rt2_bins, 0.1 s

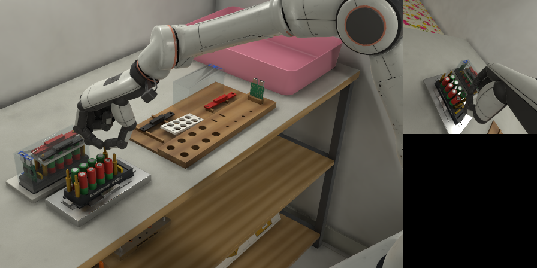R 659 369 879, 3 4 -100, 68 73 5, 0, tips 24 55 155, 26 76 158, 9 64 92, -14 60 82, -31 59 74. Camera -343 787 1604, 70 -47 -54, -54 -84 4

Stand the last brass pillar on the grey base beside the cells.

0 128 128 127 128 128 128 255 128 128 128 128 128 128 128 128 128 128 128 128 128 128 128
